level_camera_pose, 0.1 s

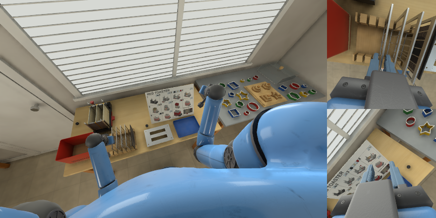R 274 544 506, 11 73 68, 92 19 -35, 40. L -364 768 237, -5 97 26, 96 -2 26, 17. Base. Camera 914, 0 83 56, 100 0 0
R568636376511573568592519465040 L409692309495597526596498526017 B500500500

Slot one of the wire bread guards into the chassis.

L409692309495597526596498526000
